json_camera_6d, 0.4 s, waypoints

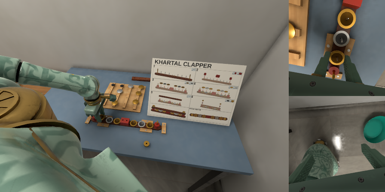R 353 749 160, -1 70 71, 1 71 -70, 110. L -221 104 656, 0 69 72, -15 72 -68, 33. Base. Head 43 46. Camera 1401, 0 -70 -72
{"right": {"position": [0.353, 0.749, 0.160], "rotation": [1.000, -0.003, 0.014, 0.012, 0.712, -0.702], "gripper": 0.110}, "left": {"position": [-0.221, 0.104, 0.656], "rotation": [0.988, 0.112, -0.104, -0.153, 0.715, -0.682], "gripper": 0.033}, "base": [0.000, 0.000, 0.000], "head": [0.752, 0.798]}

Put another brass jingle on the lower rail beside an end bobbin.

{"right": {"position": [0.353, 0.749, 0.160], "rotation": [1.000, -0.003, 0.014, 0.012, 0.712, -0.703], "gripper": 0.110}, "left": {"position": [-0.221, 0.115, 0.666], "rotation": [0.988, 0.112, -0.104, -0.153, 0.716, -0.681], "gripper": 0.000}, "base": [0.000, 0.000, 0.000], "head": [0.750, 0.798]}
